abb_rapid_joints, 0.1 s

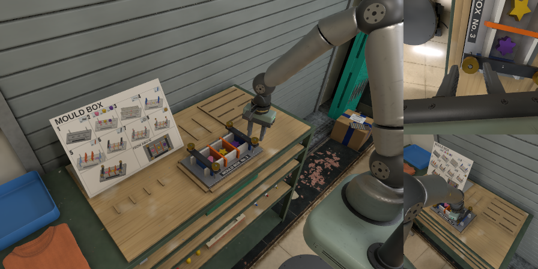R joints 17 26 25 121 -18 37 -87, 468 32 124, 0 0 -100, 95 30 0, 39. Torso joints 534. Camera -15 710 807, 59 -49 -64, -65 -76 0
MoveAbsJ [17.2,25.6,25.2,120.5,-17.7,37.2,-87.3], vmax, fine, tool0;
g_MoveTo 38.6;
Set_torso [533.8];

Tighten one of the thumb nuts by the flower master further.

MoveAbsJ [22.6,27.8,31.7,120.9,-23.7,37.3,-110.1], vmax, fine, tool0;
